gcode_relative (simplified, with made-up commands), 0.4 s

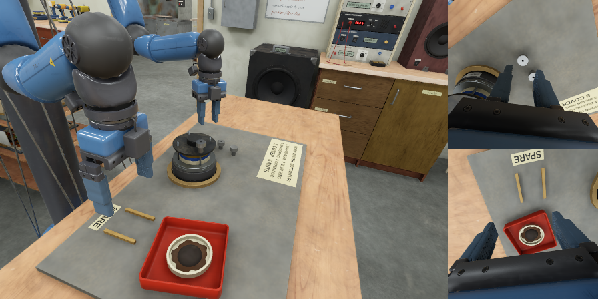R 450 -385 1005, 0 0 -100, 16 99 0, 94. L 493 26 960, 0 0 -100, 77 64 0, 37. Base. Camera 655 -673 1287, -12 84 -52, 98 18 7

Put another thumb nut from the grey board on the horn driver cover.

T2 G91 G1 X-0.5 Y0.0 Z-35.3 A0.0 B0.2 C31.1 S37.5
